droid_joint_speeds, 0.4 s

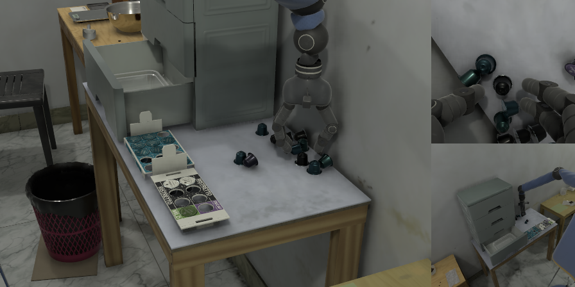R joints 88 26 -121 64 -60 11 -13, 936 -291 40, 0 0 -100, -81 59 0, 50, tips 0 -37 176, 15 35 178, -15 35 178. Torso joints 787. Base. Camera 224 -1342 695, 37 81 -46, 91 -42 0

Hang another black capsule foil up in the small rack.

[-0.02, -0.01, 0.00, -0.03, 0.01, 0.01, -0.01, 0.74, 0.000, 0.019, 0.000, 0.000, -0.019, 0.000, 0.000, -0.021, -0.002, -0.001, 0.000, 0.000, 0.000]
